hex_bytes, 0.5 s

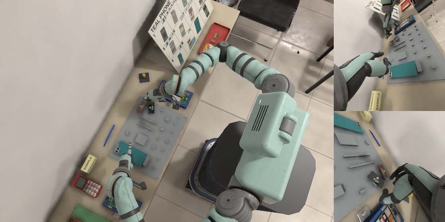R -57 1209 419, 0 100 0, -100 0 7, 20, tips 14 17 91, 14 62 92, 5 37 63. L -155 1142 127, 0 100 0, 8 0 -100, 0, tips 26 -68 76, 22 -117 86, 5 -34 53. Base. Camera 1257, 0 96 29, 100 0 0

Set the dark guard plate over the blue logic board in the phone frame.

8C08DC94883C801710C088008008008008008008008008007FC803802800800800FFF800800800800800800800800800800800800
